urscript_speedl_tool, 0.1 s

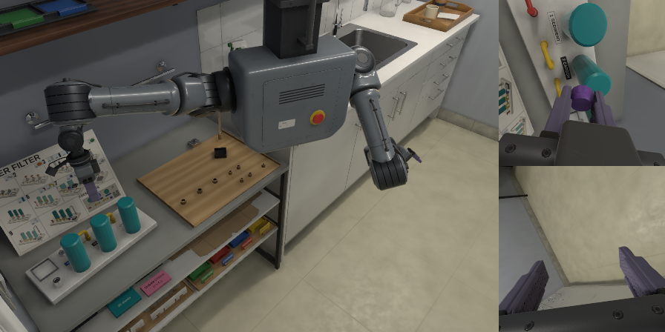R 658 1052 1214, 68 70 21, -65 71 -26, 94. L -509 889 895, 13 97 -20, 47 -24 -85, 29. Base. Camera 1118, 0 65 76, 100 0 0

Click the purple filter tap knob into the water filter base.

speedl(in_tool([0.000, 0.000, 0.000, 0.00, 0.00, 0.00]), a=5) # right
rq_move(0) # right
speedl(in_tool([-0.177, -0.006, -0.001, 0.06, -0.16, -0.72]), a=5) # left
rq_move(255) # left
set_base([0.000, 0.000, 0.00])
